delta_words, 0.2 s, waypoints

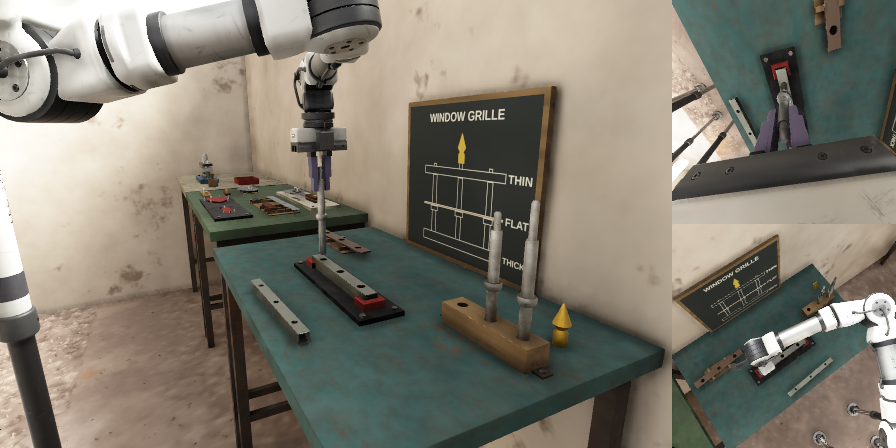R -36 119 866, 0 100 1, 91 -1 42, 15. Base. Camera 323, -1 23 97, 100 2 0

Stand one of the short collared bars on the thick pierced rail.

R down 13 near 1 tipnear 1 close 15 B500500500
